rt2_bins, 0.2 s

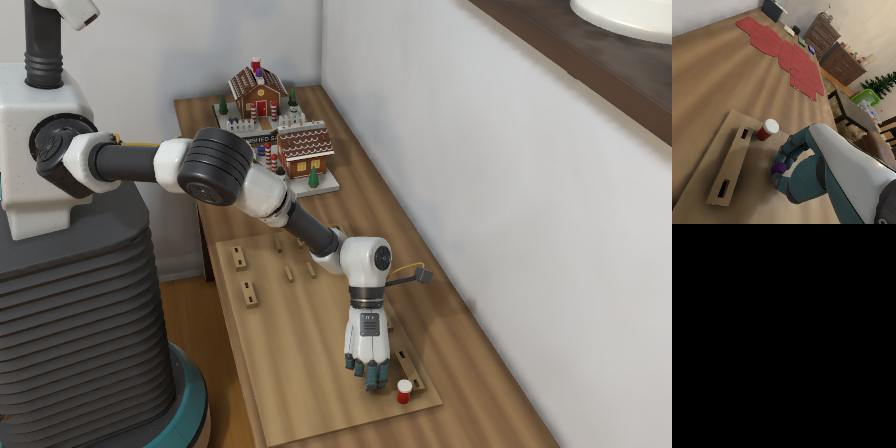R 443 -640 25, 0 0 -100, -44 -90 0, 12, tips 15 33 124, 24 61 125, 6 59 125, -10 40 59, -21 40 53. Base. Camera -10 -1272 955, 40 69 -60, 88 -48 3

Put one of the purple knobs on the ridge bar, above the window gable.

0 128 128 132 128 128 128 255 127 129 128 128 127 128 128 127 128 128 129 127 128 129 127 128 128 128
